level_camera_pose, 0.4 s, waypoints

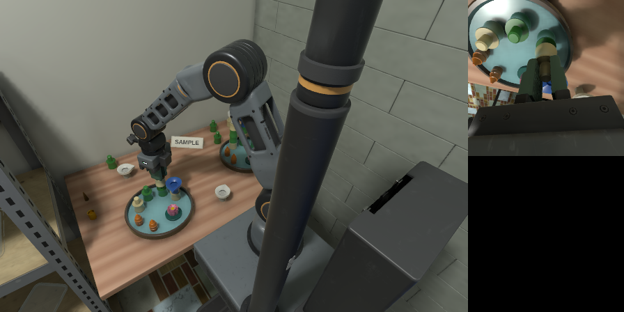R -223 594 600, -1 100 0, 38 0 93, 15. Base. Camera 704, 2 65 76, 100 -4 0
R444648400499600500538500593015 B500500500

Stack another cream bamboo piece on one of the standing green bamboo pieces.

R444653400499600500538500593009
